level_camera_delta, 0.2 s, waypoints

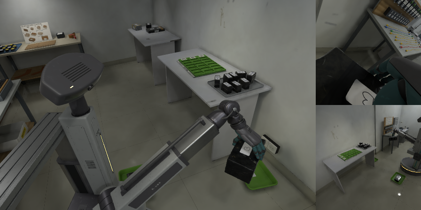R 363 699 609, -1 100 0, 81 0 -59, 93, tips 15 -15 120, 21 108 117, 4 107 122, -13 108 118, -28 97 101. Base. Camera 1587, -4 57 82, 100 8 0

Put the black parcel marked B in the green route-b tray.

R500499500500500500499t497516502i500490504m499493501r500493502l500500500 B566500549
